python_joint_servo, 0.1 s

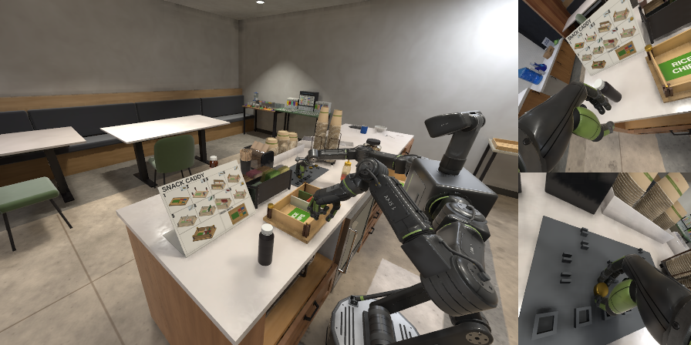R joints 79 50 -86 61 51 -67 71, 624 -485 221, -1 0 -100, 64 -77 0, 22, tips 15 27 124, 24 63 126, 6 64 125, -10 40 61, -21 39 55. L joints 98 71 -67 124 80 -91 50, 425 284 453, 0 0 -100, -100 1 0, 21, tips 15 -29 124, 24 -64 125, 6 -65 125, -10 -40 66, -21 -40 60. Torso joints 443. Base. Camera 430 922 888, 30 -85 -43, -93 -35 4
right.servo_j([1.371, 0.873, -1.501, 1.063, 0.888, -1.166, 1.233])
right.gripper.move(0.022)
right.move_thumb(0.015, 0.027, 0.124)
right.move_index(0.024, 0.063, 0.126)
right.move_middle(0.006, 0.064, 0.125)
right.move_ring(-0.010, 0.040, 0.061)
right.move_little(-0.021, 0.039, 0.055)
left.servo_j([1.716, 1.243, -1.175, 2.158, 1.395, -1.582, 0.870])
left.gripper.move(0.021)
left.move_thumb(0.015, -0.029, 0.124)
left.move_index(0.024, -0.064, 0.125)
left.move_middle(0.006, -0.065, 0.125)
left.move_ring(-0.010, -0.040, 0.066)
left.move_little(-0.021, -0.040, 0.060)
torso.move(0.443)
base.move(0.000, 0.000, 0.000)

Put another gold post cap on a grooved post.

right.gripper.move(0.007)
right.move_thumb(0.017, 0.047, 0.117)
right.move_index(0.022, 0.052, 0.122)
right.move_middle(0.005, 0.054, 0.121)
right.move_ring(-0.010, 0.041, 0.058)
right.move_little(-0.021, 0.039, 0.053)
left.move_thumb(0.015, -0.028, 0.124)
left.move_index(0.025, -0.065, 0.125)
left.move_ring(-0.010, -0.040, 0.065)
left.move_little(-0.021, -0.040, 0.059)
